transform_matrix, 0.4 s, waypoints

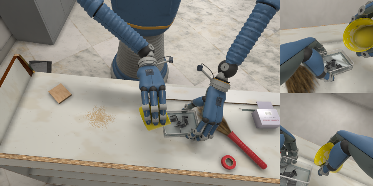R 890 168 159, 72 24 -65, 66 4 75, 116, tips 26 -4 199, 36 139 200, 7 137 200, -22 136 194. L 854 326 39, 16 -43 -89, -98 -19 -9, 115, tips 26 -1 199, 37 -141 200, 7 -141 200, -22 -140 193. Camera 1263 98 936, -52 -3 -86, -14 99 5
right matrix: -0.203 0.664 0.720 0.890 0.971 0.039 0.238 0.168 0.130 0.747 -0.652 0.159; gripper: 0.116; thumb: 0.026 -0.004 0.199; index: 0.036 0.139 0.200; middle: 0.007 0.137 0.200; ring: -0.022 0.136 0.194
left matrix: 0.132 -0.978 0.163 0.854 -0.883 -0.191 -0.430 0.326 0.451 -0.087 -0.888 0.039; gripper: 0.115; thumb: 0.026 -0.001 0.199; index: 0.037 -0.141 0.200; middle: 0.007 -0.141 0.200; ring: -0.022 -0.140 0.193

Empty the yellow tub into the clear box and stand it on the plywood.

right matrix: -0.026 0.722 0.691 0.871 0.914 -0.263 0.310 0.072 0.405 0.640 -0.653 0.168; gripper: 0.101; thumb: 0.026 0.016 0.201; index: 0.036 0.123 0.200; middle: 0.007 0.129 0.198; ring: -0.022 0.131 0.194
left matrix: 0.134 -0.977 0.164 0.854 -0.882 -0.194 -0.430 0.326 0.452 -0.087 -0.888 0.039; gripper: 0.100; thumb: 0.027 -0.025 0.200; index: 0.037 -0.129 0.200; middle: 0.007 -0.134 0.199; ring: -0.022 -0.136 0.193
